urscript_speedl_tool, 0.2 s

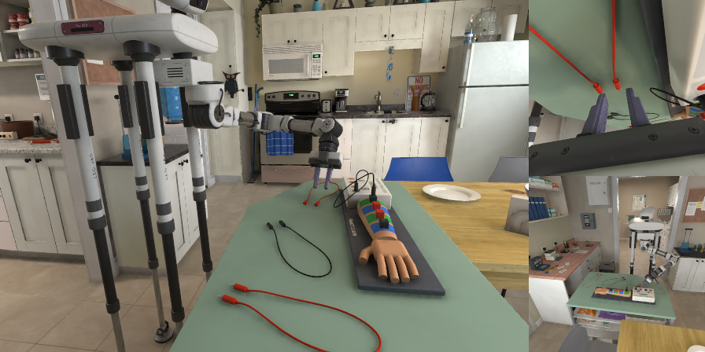R 190 331 1026, -25 82 -52, 90 0 -44, 29. Base. Camera 392, -1 27 96, 100 3 0

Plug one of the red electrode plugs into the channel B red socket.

speedl(in_tool([0.002, 0.000, 0.012, 0.00, 0.00, 0.00]), a=5)
rq_move(189)
set_base([0.000, 0.000, 0.00])
